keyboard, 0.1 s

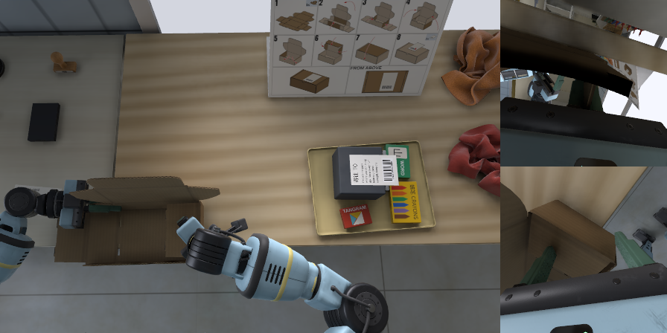R -126 946 90, -23 95 20, 64 31 -71, 94. L -332 981 173, 98 21 0, -1 5 100, 2. Base. Camera 1023, 0 96 27, 100 0 0

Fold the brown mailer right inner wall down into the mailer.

R> a1 f1 w3 i6 q2 l3 x8 L> x2
